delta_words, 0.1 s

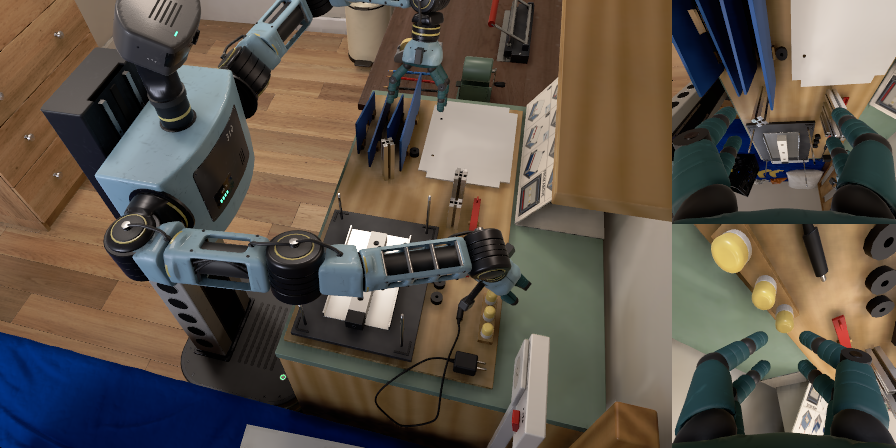R 245 916 534, 30 91 29, -70 0 72, 32, tips 19 -24 131, 19 24 131, -19 24 131, -19 -24 131. L 117 787 947, -12 93 -34, 94 0 -35, 100, tips 19 58 131, 19 -58 131, -19 -58 131, -19 58 131. Base. Camera 1793, -7 79 61, 100 9 0

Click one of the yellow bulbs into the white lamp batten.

R left 2 open 1t500500500i500501500m500500500r500500500 L left 1 near 1 open 1t500500500i500500500m500500500r500500500 B500500500
